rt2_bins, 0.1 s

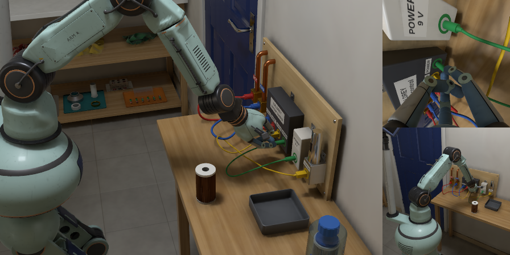R 598 -219 81, 69 2 -72, -67 37 -64, 10, tips 0 26 110, 6 -1 150, -7 0 149. Base. Camera -37 -1307 920, 28 80 -53, 93 -35 -3

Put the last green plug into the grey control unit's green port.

0 128 128 128 128 128 128 222 128 128 128 135 131 129 121 130 129 128 128 128
